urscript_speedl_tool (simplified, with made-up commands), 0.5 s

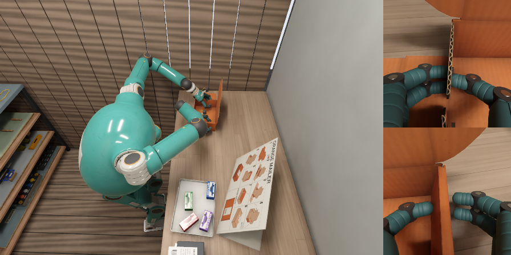R 108 998 870, 74 65 -14, -17 -3 -99, 25, tips 0 -27 130, 12 15 131, -12 15 131. L 126 1012 1093, 71 70 -9, -15 3 -99, 0, tips 0 10 129, 12 -5 130, -12 -5 130. Base. Camera 1030, -1 75 66, 100 1 0

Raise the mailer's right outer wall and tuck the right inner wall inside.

right: speedl(in_tool([0.000, -0.002, 0.000, 0.00, 0.00, 0.00]), a=5)
right: rq_move(223)
right: set_thumb([0.000, 0.010, -0.003])
right: set_index([0.000, -0.013, -0.002])
right: set_middle([0.000, -0.011, -0.002])
left: speedl(in_tool([0.000, 0.000, 0.000, 0.00, 0.00, 0.00]), a=5)
left: rq_move(254)
left: set_thumb([0.000, 0.000, 0.000])
left: set_index([0.000, 0.000, 0.000])
left: set_middle([0.000, 0.000, 0.000])
set_base([0.000, 0.000, 0.000])
